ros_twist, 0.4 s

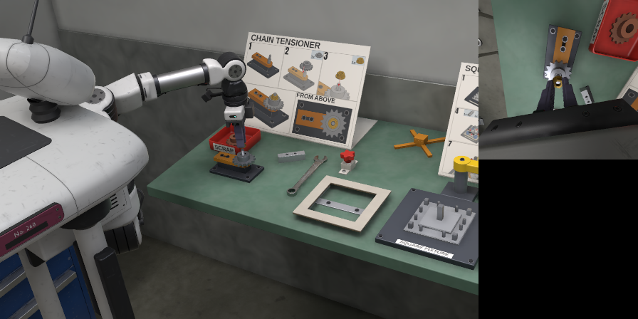R 769 138 107, 0 0 -100, 83 55 0, 16. Base. Camera -322 -1034 1000, 58 63 -51, 68 -72 -12

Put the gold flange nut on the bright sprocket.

twist: {linear: {x: 0.000, y: -0.001, z: -0.026}, angular: {x: 0.00, y: 0.00, z: 0.04}}
gripper: {position: 0.000}
cmd_vel: {linear: {x: 0.000, y: 0.000}, angular: {z: 0.000}}
